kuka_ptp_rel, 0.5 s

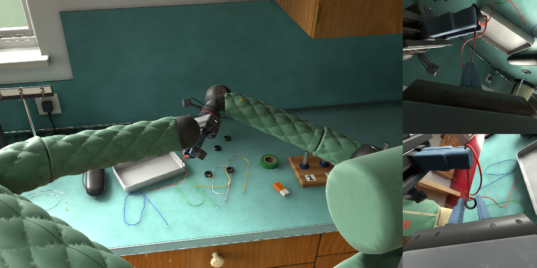R joints 72 17 -63 80 -51 88 -31, 762 141 157, -62 64 -46, 76 33 -56, 28. L joints 117 50 -114 125 43 -66 113, 796 188 215, 84 -1 -55, -21 92 -34, 0. Torso joints 634. Camera -200 372 889, 80 -22 -56, -28 -96 -2

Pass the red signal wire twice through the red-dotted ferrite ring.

R: GRIP(18.0)
L: PTP_REL {A1 -1.06, A2 -0.21, A3 -0.01, A4 0.36, A5 -1.26, A6 -0.37, A7 0.90}
